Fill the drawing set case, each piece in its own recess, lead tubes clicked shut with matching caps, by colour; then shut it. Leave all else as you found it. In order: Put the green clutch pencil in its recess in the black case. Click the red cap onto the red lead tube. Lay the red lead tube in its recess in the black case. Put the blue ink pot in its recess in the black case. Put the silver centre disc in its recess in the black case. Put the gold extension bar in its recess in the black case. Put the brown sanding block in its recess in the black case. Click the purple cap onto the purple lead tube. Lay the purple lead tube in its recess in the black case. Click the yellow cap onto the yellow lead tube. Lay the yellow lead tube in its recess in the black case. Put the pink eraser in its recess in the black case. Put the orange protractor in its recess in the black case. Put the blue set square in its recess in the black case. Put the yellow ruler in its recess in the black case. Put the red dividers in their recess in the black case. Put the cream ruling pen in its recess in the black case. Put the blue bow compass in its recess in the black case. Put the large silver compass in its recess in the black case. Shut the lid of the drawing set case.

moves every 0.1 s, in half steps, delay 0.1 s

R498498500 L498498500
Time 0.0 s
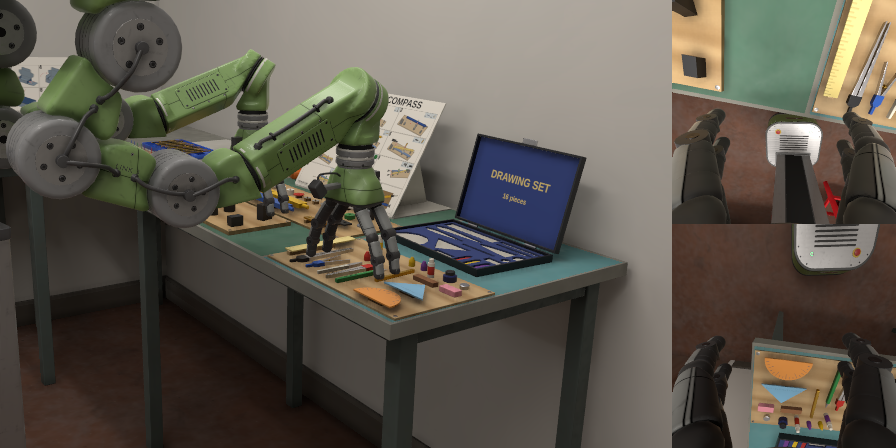C515 R507598565500600500429500570126t518426647i518574647m482574647r482426647e445563529 L459598653500600500571500430126t518574647i518426647m482426647r482574647e395552613

R498494500 L498494500
R498484498e502486500 L498484500e500486500
R498468498e500472500 L498468498e500470500
R498452498e502456500 L498452498e502458500
R498446500e502452502 L498446498e502452502
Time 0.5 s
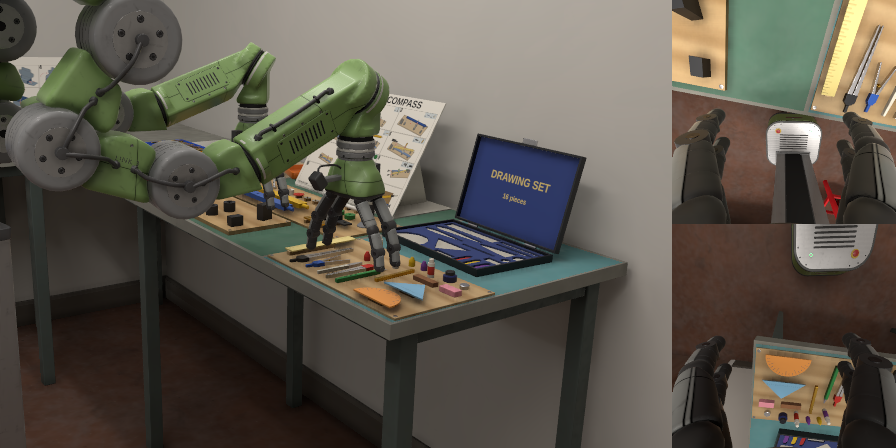C515 R507593565500600500429500570126t518426647i518574647m482574647r482426647e445560529 L459593653500600500571500430126t518574647i518426647m482426647r482574647e396549613

R498448500e502452502 L498448500e502450502
R498450500e502454500 L498450500e500450502
R498452498e500454500 L498452500e500452500
R498450498e500454500 L498452498e500452500
R498450500e500454500 L498450498e500452500
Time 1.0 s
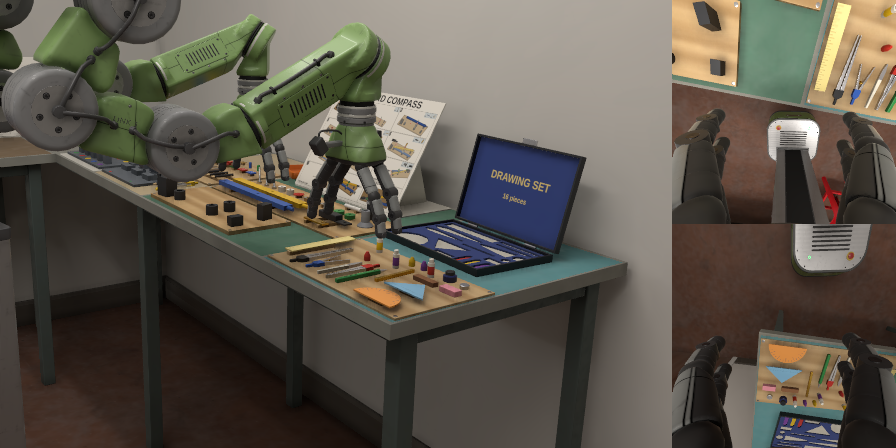C515 R507580565500600500429500570126t518426647i518574647m482574647r482426647e445547529 L459580653500600500571500430126t518574647i518426647m482426647r482574647e396536613

R498450500e502454502 L498450498e500452500
R498452500e502454500 L498452500e502454502
R498458498e500458500 L498460500e500458500
R498470498e500468500 L498470500e498466500
hold
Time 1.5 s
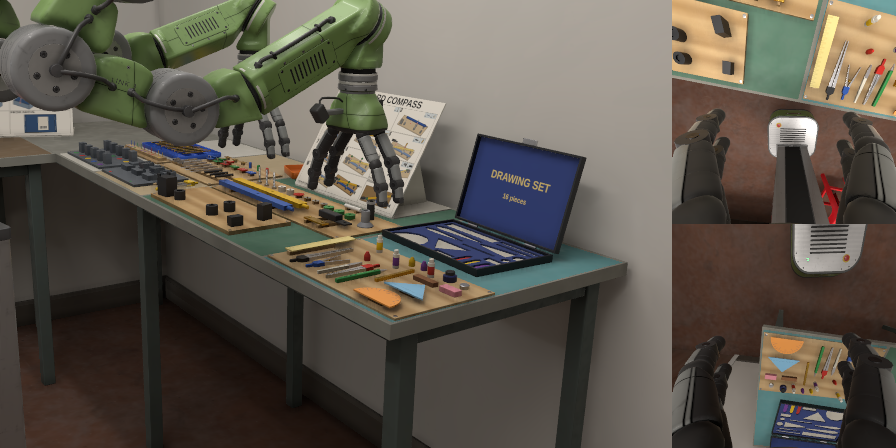C515 R507569565500600500429500570126t518426647i518574647m482574647r482426647e445535529 L459569653500600500571500430126t518574647i518426647m482426647r482574647e396524613

hold
hold
hold
hold
R488502512t500503500i500498500m500498500r500502500 L486498510500496500500
R478508524500498500500t500508500i500492500m500492500r500508500 L472498522500492500500
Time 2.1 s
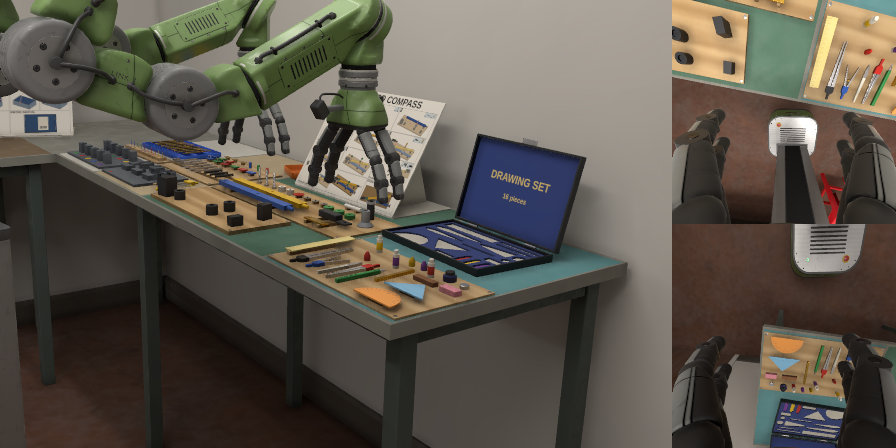C515 R507568565500600500429500570126t518426647i518574647m482574647r482426647e445533529 L459568653500600500571500430126t518574647i518426647m482426647r482574647e396522613

R466514542500496500500t500512500i500488500m500488500r500512500 L452498538500486500500
R456520558500496500500t500511500i500489500m500489500r500511500 L438498552500480500500
R447528574500494500500t500508500i500490500m500490500r500511500 L421498565500474500500
R439532584500494500500t500506500i500489500m500489500r500511500e494522518 L409500571500470500500
R437534590502494500500t500504500i500489500m500489500r500511500e494512520 L401498569500466500500
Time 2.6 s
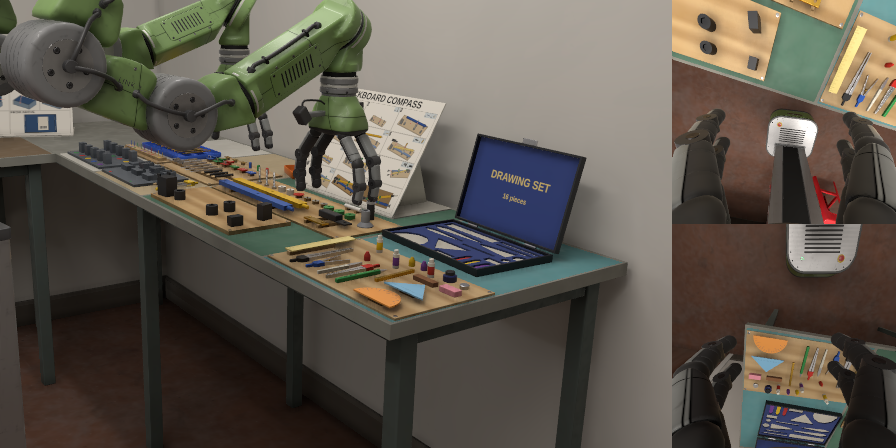C515 R499573577500600499427500568104t518440647i518560647m482560647r482440647e443537532 L447568664500600500581500441126t518574647i518426647m482426647r482574647e390522615

R435534593502494500500t500505500i500489500m500489500r500511500e494506524 L397498565500466500500
R435536591502492500500t500507500i500489500m500489500r500511500 L394498559502466502500
R435536591502492500500t500508500i500489500m500489500r500511500 L390500553502468502500
R435536591502494500500t500508500i500489500m500489500r500511500e500518542 L388500547500468502500
R435534591502494500500t500508500i500489500m500489500r500510500 L386498541500468502500
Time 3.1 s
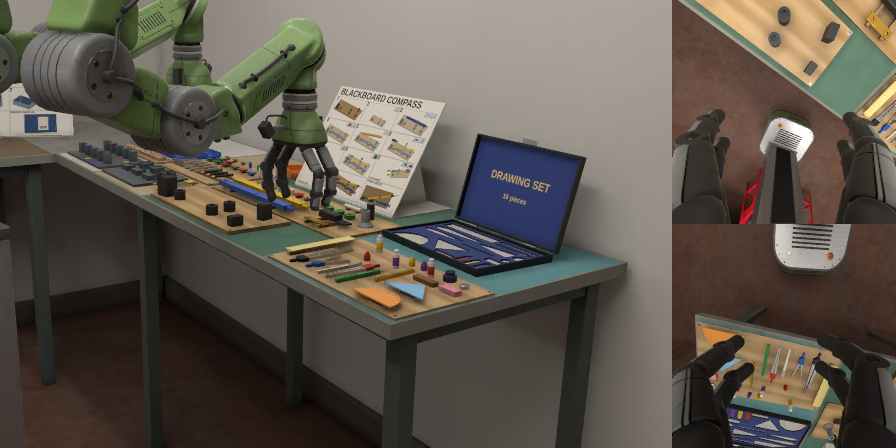C515 R483582601500600499422501563078t518449647i518544647m482544647r482457647e443541539 L421568681501600500594499467126t518574647i518426647m482426647r482574647e379523618

R439532586502494500500t500509500i500495500m500495500r500505500 L384498535500466502500
R445530578504494500500t500509500i500496500m500496500r500504500 L382500527500466502500
R451526568504494500500t500510500 L382498521500466502500
R458522558502494502500t500508499i500484497m500484497r500516497 L380498517500468502500
R466516546502496502500t500502500i500499500m500499500r500501500 L380498511500468502500
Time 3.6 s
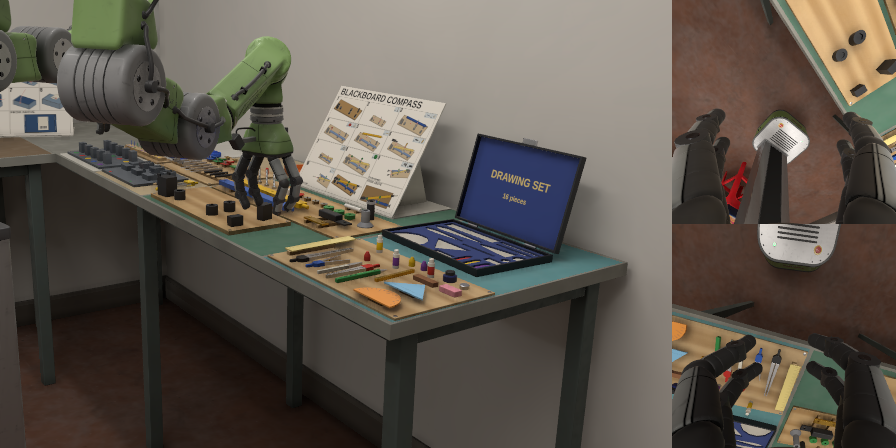C515 R468591622501600499419501559056t518463647i518534647m482534647r482466647e442544551 L391568690501600500600499496126t518574647i518426647m482426647r482574647e369526618

R474514536t500501500i500501500m500501500r500499500 L380498507500468502500
R482510526502498500500 L386498503500468502500
R488506516502498500500t500501500 L392498501500470502500
L404498499500474502500
L418498499500478502500
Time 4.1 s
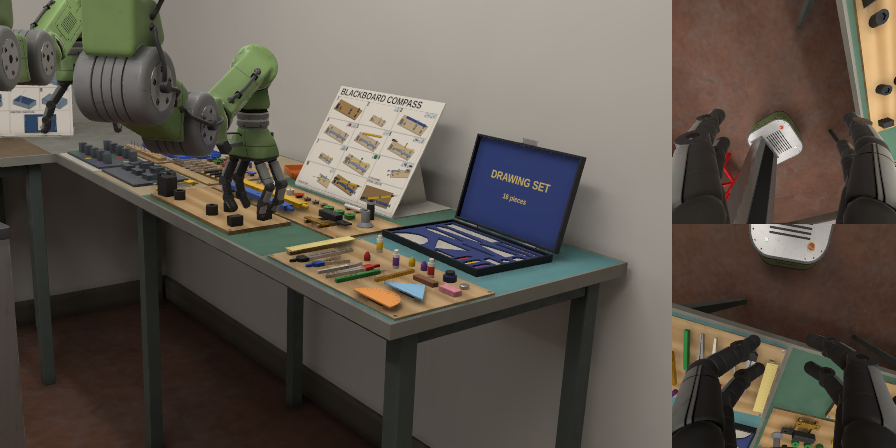C515 R461594632500600499418500557050t518466647i518532647m482532647r482468647e441545558 L361568692501600500597499524126t518574647i518426647m482426647r482574647e361527618

R502498498 L434498499502482502500
L448498496502486502500
L462498496500490500500
L474498498
L488498498
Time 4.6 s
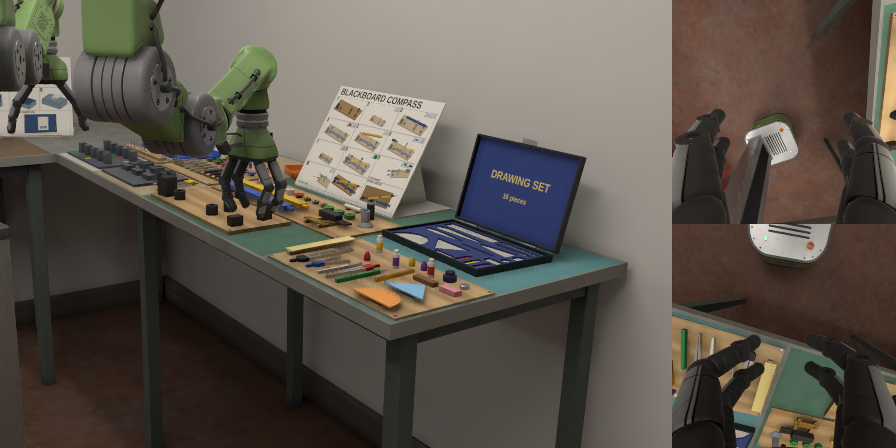C515 R461594632500600500418500557050t518467647i518532647m482532647r482468647e441545559 L345568692501600500592499539126t518574647i518426647m482426647r482574647e356527619

L498498496500500502500
R500498496
hold
hold
hold
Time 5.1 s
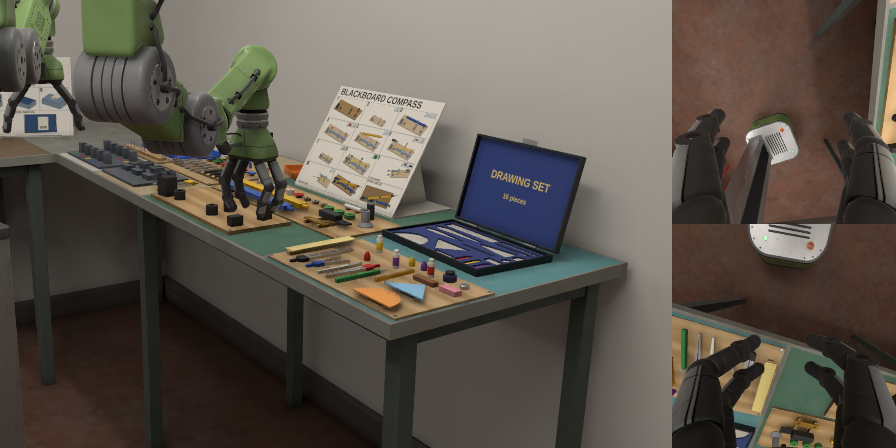C515 R461594632500600500418500557050t518467647i518532647m482532647r482468647e441545558 L343568693500600500592500539126t518574647i518426647m482426647r482574647e356526619

R500498496 L500498496
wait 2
L500496496
hold
L500498496
B500499501
B500495504
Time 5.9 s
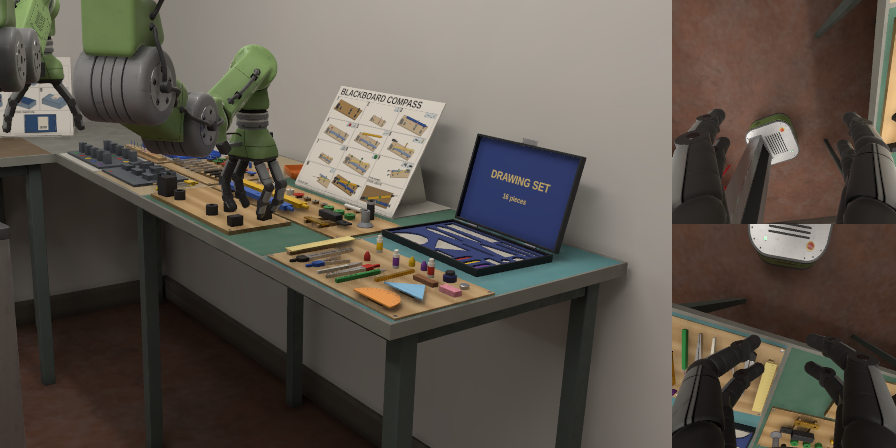C515 R461594632500600500418500557050t518467647i518532647m482532647r482468647e441545558 L343568692500600500592500539126t518574647i518426647m482426647r482574647e356526619

R500498496 B499490508
B499484513
B498479518
B498473522
B498468527
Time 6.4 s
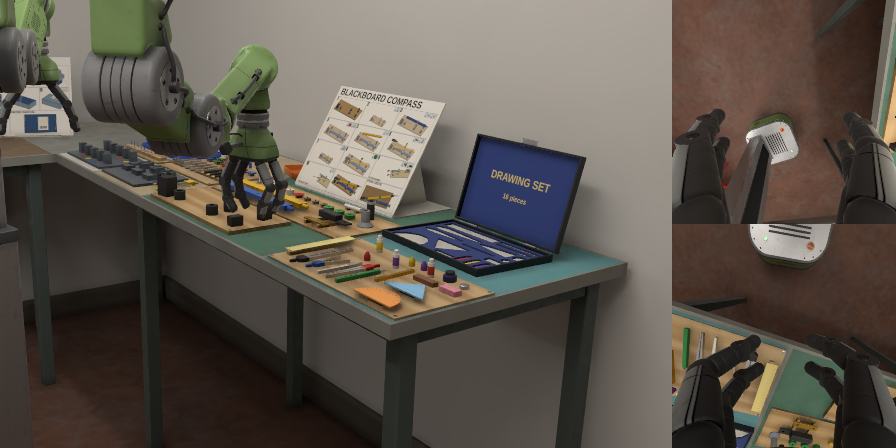C515 R462594630500600500416500554050t518467647i518532647m482532647r482468647e445545556 L342568687500600499590500543126t518574647i518426647m482426647r482574647e357526614

B498463531
B498459535
B498454538
B498450542
B497446546
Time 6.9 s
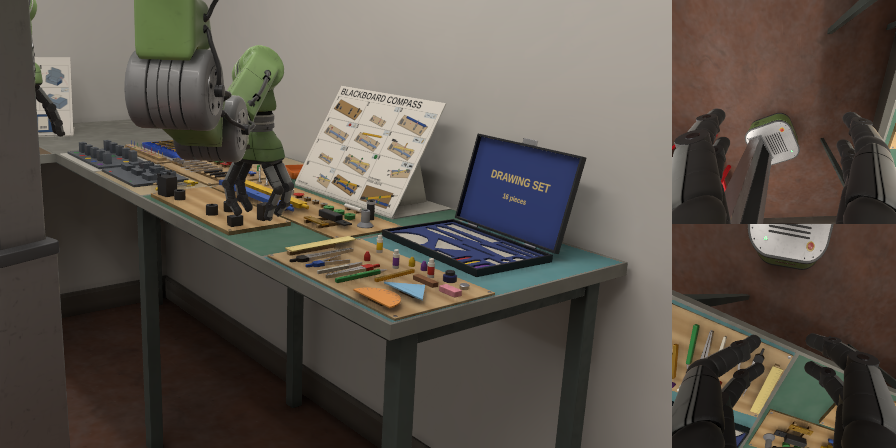C515 R465594625500600500410500544050t518467647i518532647m482532647r482468647e456545549 L339568667500600500585500553126t518574647i518426647m482426647r482574647e363526597

B497441549
B497437552
B498434555
B498432558
B498429560
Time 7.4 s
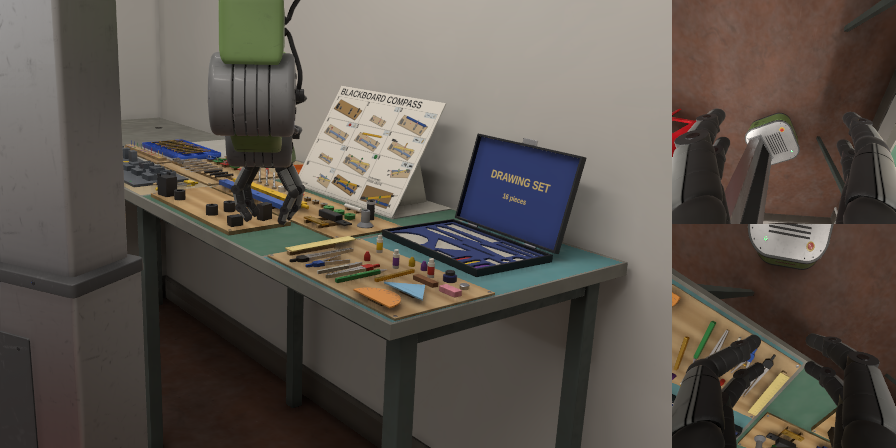C515 R471594616500600500404500528050t518467647i518532647m482532647r482468647e476545540 L340568636500600500574500567126t518574647i518426647m482426647r482574647e375526571

B498426562
B498424563
B498423565
B498422565
Le498516502 B498422566
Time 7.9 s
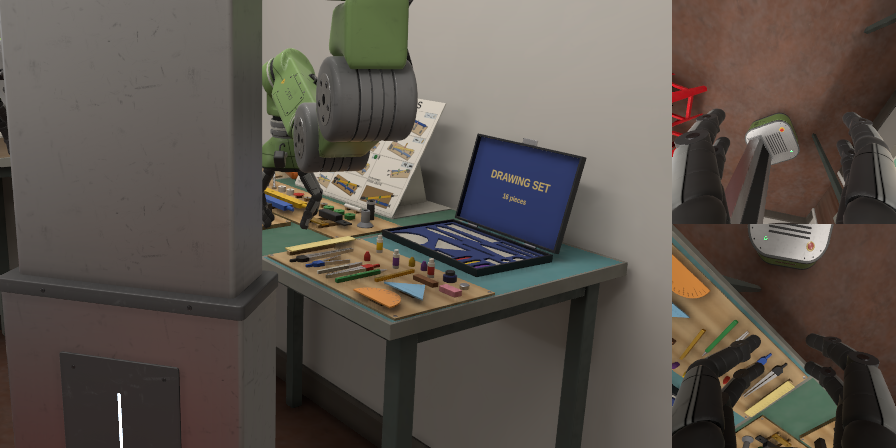C515 R480594608500600500400500506050t518467647i518532647m482532647r482468647e501545535 L348568599500600500558500581126t518574647i518426647m482426647r482574647e397526543

B498421567
B498421567
B498421566
B498422565
B498423564
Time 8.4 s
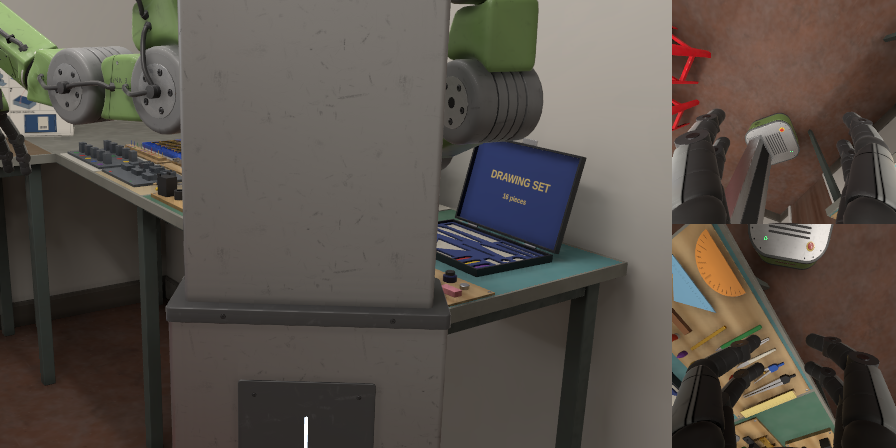C515 R491594602500600500402500482050t518467647i518532647m482532647r482468647e529545536 L365568562500600500537500593126t518574647i518426647m482426647r482574647e425527519

B498425563
B497426562
B497429560
Le498516500 B498432557
Re500498500 Le496516502 B498435555
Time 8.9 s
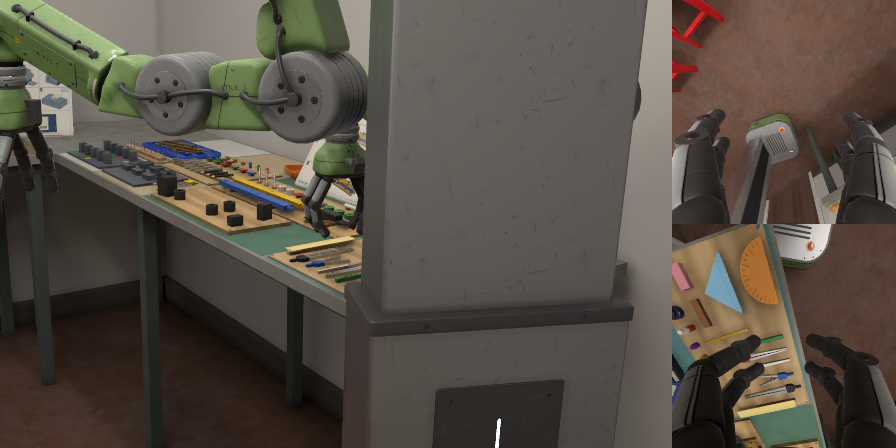C515 R503594599500600500408500461050t518467647i518532647m482532647r482468647e555545543 L389568531500600500516500599126t518574647i518426647m482426647r482574647e457527503

B498438552
B497442549
B498446545
B498450542
B498454539
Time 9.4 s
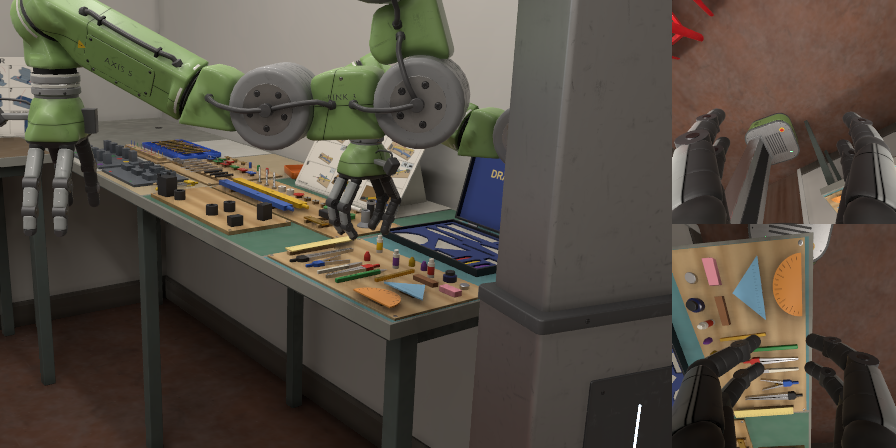C515 R514594598500600500417500445050t518467647i518532647m482532647r482468647e574545553 L414567511500600500497500600126t518574647i518426647m482426647r482574647e485529496

B497459535
B497463531
B498469526
B499474522
B499479518
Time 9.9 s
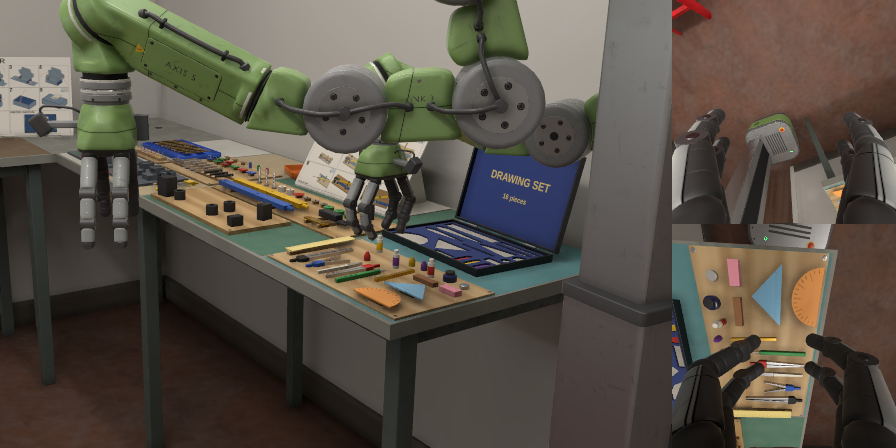C515 R520594599500600500424500435050t518467647i518532647m482532647r482468647e586545561 L432567500500600500485500599126t518574647i518426647m482426647r482574647e504529494

B499484513
B499490508
hold
hold
hold
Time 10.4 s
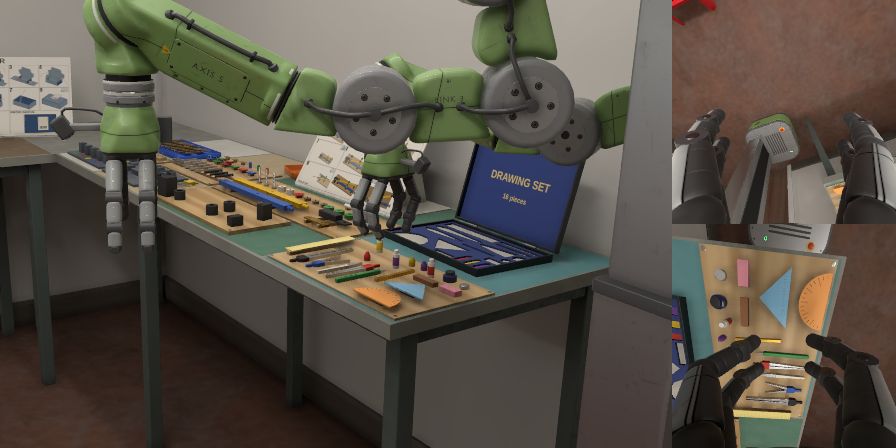C515 R523594599500600500427500432050t518467647i518532647m482532647r482468647e590545564 L438567498500600500481500598126t518574647i518426647m482426647r482574647e511529494

hold
hold
hold
hold
hold
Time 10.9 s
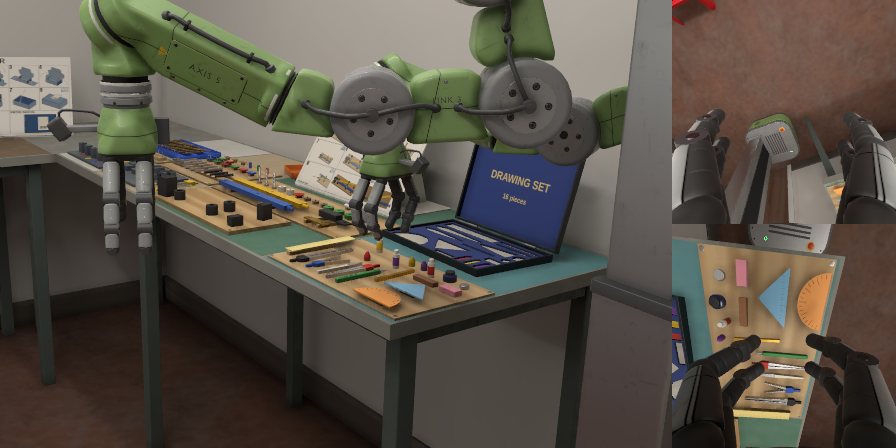C515 R522594599500600500427500432050t518467647i518532647m482532647r482468647e590545564 L437568497500600500481500598126t518574647i518426647m482426647r482574647e511529494

hold
hold
hold
R500484500t500503500i500497500m500497500r500503500
R498474502500498500500t500509500i500491500m500491500r500509500
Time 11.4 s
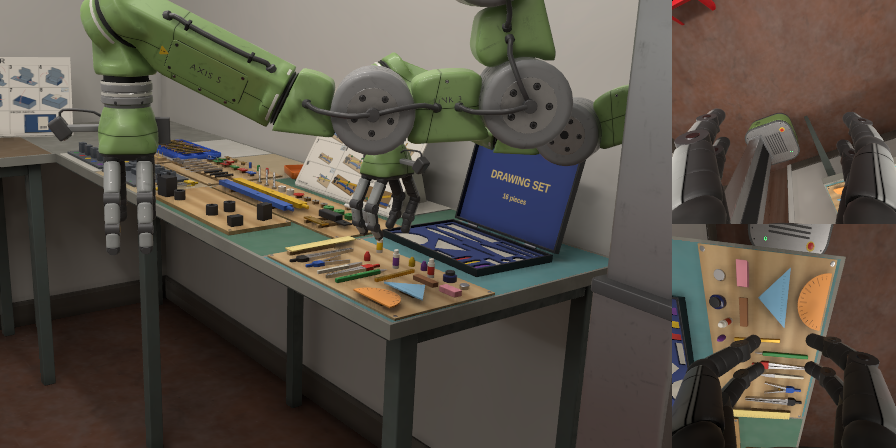C515 R522594599500600500427500432050t518467647i518532647m482532647r482468647e590545564 L437568497500600500481500598126t518574647i518426647m482426647r482574647e511529494

R488486508500482500500t500512500i500488500m500488500r500512500
R478510512500464500500t500513500i500488500m500488500r500512500
R476524514500446500500t500504500i500498500m500498500r500502500
R478528512500434500500t500511496i500484495m500484495r500516495
R482532512500426502500t500503500i500497500m500497500r500503500
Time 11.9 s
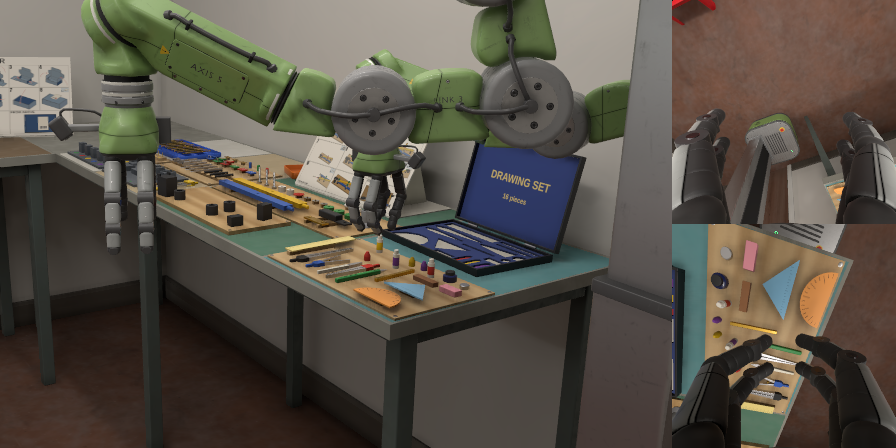C515 R518594601501600500444500417024t518480647i518521647m482521647r482480647e585542566 L438568497500600500481500598126t518574647i518426647m482426647r482574647e511529494

R482532510500426502500t500504500i500496500m500496500r500504500
R484532510500426502500t500507498i500490497m500490497r500510497
R482530510500426502500t500522489i500470484m500470484r500530484
R484530510500428502500t500503499i500496499m500496499r500504499
R486528508500434502500t500492503i500510504m500509504r500491504
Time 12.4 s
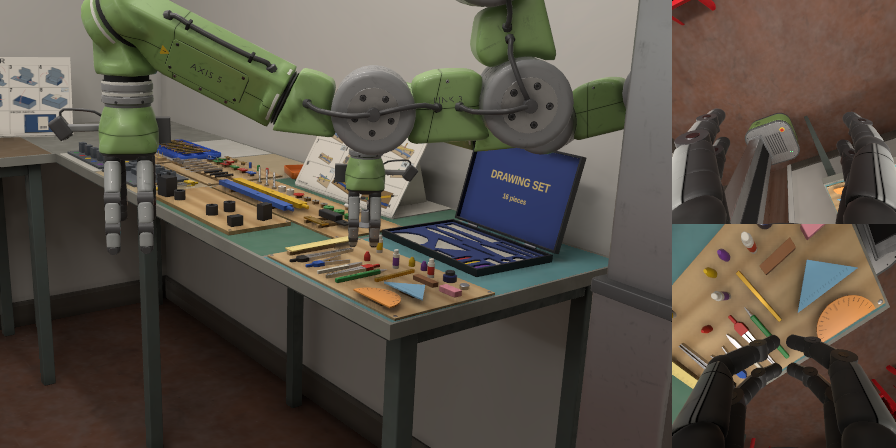C515 R513602604500600499506499400000t518493643i518505642m482506642r482494642e581541569 L438568497500600500481500598126t518574647i518426647m482426647r482574647e511529494

R488526506502440500500t500492504i500511505m500510504r500490504
R490522506502448500500m500507503r500493503
R490520506500460502500
R494522506500472502500
R496520504500486502500
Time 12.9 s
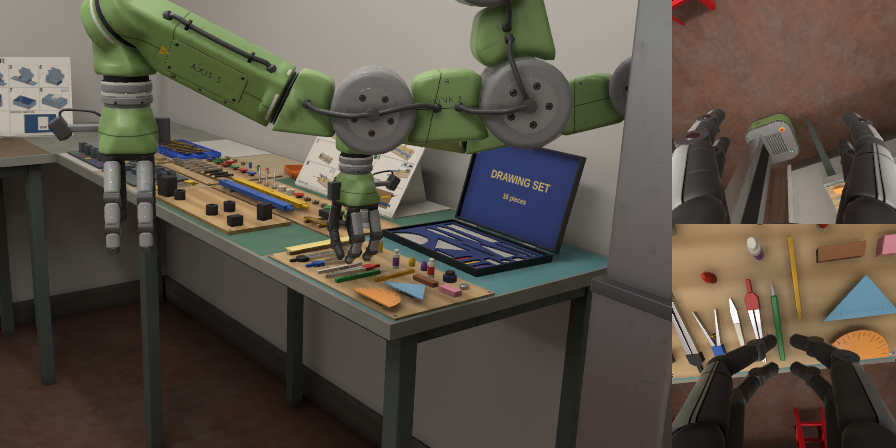C515 R509609606501600500553499415014t518485647i518515646m482515647r482485647e577540571 L438568497500600500481500598126t518574647i518426647m482426647r482574647e511529494

R498518500
R500510500
hold
R504498500
hold
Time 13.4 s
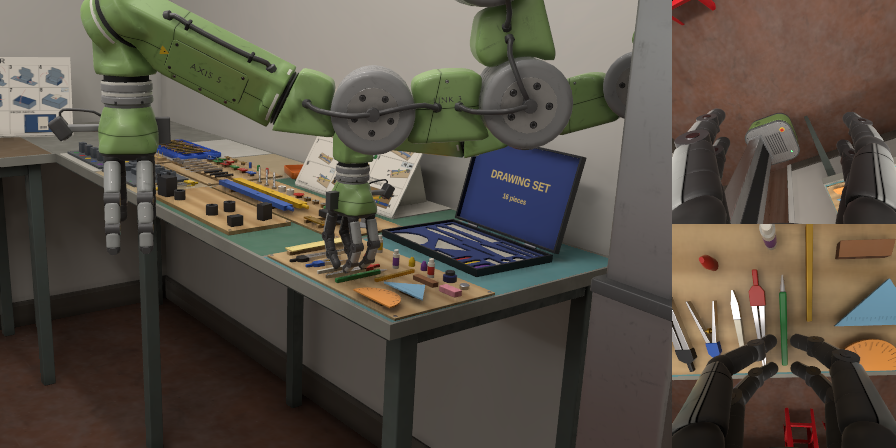C515 R508613607500600500558500419014t518485647i518515647m482515647r482485647e576540571 L438568497500600500481500598126t518574647i518426647m482426647r482574647e511529494

hold
hold
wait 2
R504508500
R504516500502498500500
R504522500
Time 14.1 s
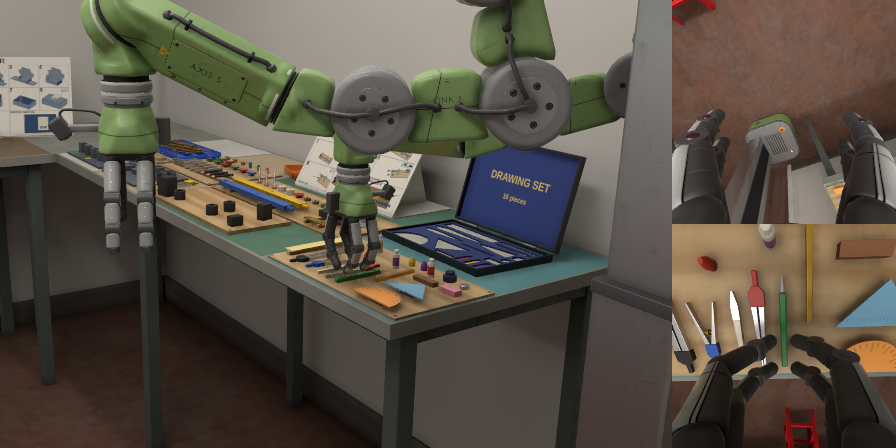C515 R508614607500600500558500419014t518485647i518515647m482515647r482485647e576541571 L438568497500600500481500598126t518574647i518426647m482426647r482574647e511529494

R502518498500500500500
R502514498
R502508500
hold
hold
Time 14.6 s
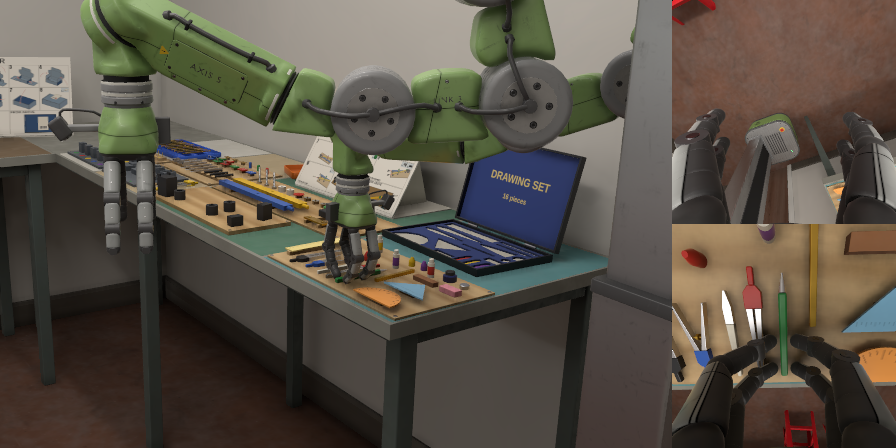C515 R508618607500600500559500419014t518485647i518515647m482515647r482485647e575542572 L438568497500600500481500598126t518574647i518426647m482426647r482574647e511529494

Rt500503500i500497500m500497500r500503500
Rt500505500i500495500m500495500r500505500
Rt500505500m500495500r500505500
Rt500505500i500495500m500495500r500505500
Rt500501500i500499500m500499500r500506500
Rt500503499i500495498m500495498r500505498
Rt500505497i500492496m500492496r500507496
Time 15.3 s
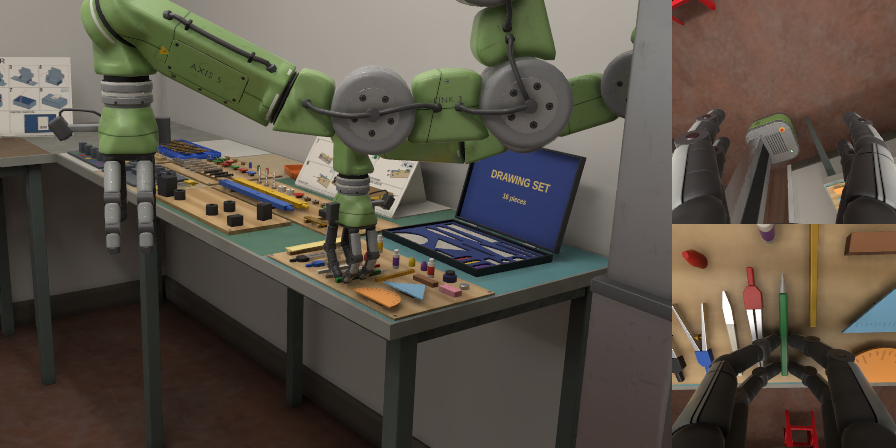C515 R508618607500600500559500419006t518489647i518512647m482512647r482489647e575542572 L438568497500600500481500598126t518574647i518426647m482426647r482574647e511529494

hold
Ri500493497r500506497
hold
Rm500494498
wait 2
R502494500
R502488500
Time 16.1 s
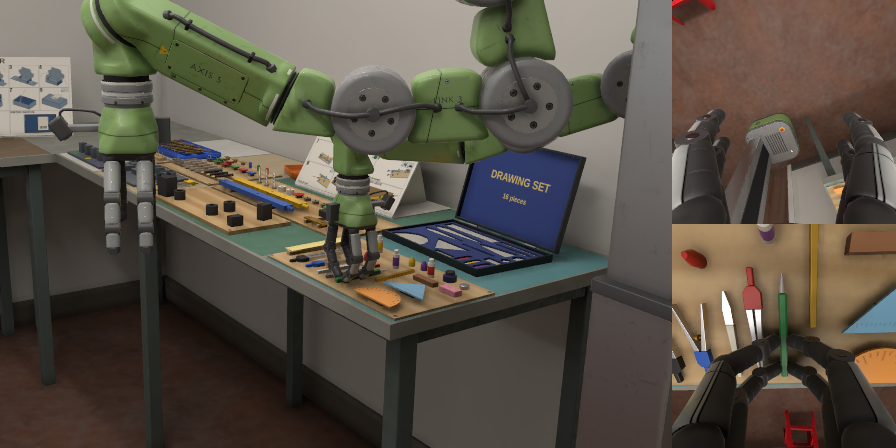C515 R508618607500600500559500419005t518490646i518511646m482511646r482490646e575542572 L438568497500600500481500598126t518574647i518426647m482426647r482574647e511529494

R504478500
R506464500
R510450504500502500500
R532446520502516502500
R562450538504532502500
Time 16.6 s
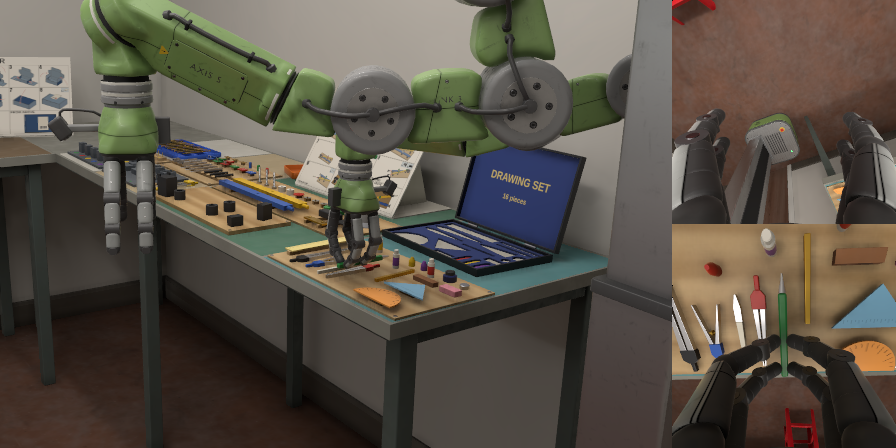C515 R509610608500600500558500418005t518490646i518511646m482511647r482490646e577541571 L438568497500600500481500598126t518574647i518426647m482426647r482574647e511529494

R588468555504548502500e560510502
R603486565506558502500
R609498569508564502500
R609502569508564500500
R609502569508564500500
